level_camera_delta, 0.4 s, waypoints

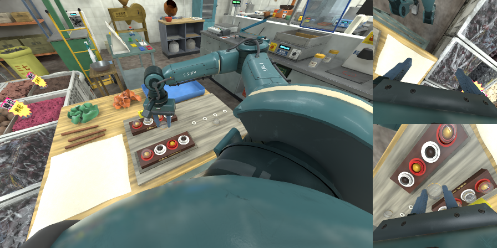R -99 395 369, 0 100 0, -100 0 6, 37. L -392 266 -50, 0 100 0, -68 0 -73, 110. Base. Head -47 47. Camera 511, 0 73 68, 100 0 0

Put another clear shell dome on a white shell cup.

R488519423499500500498 L500500500
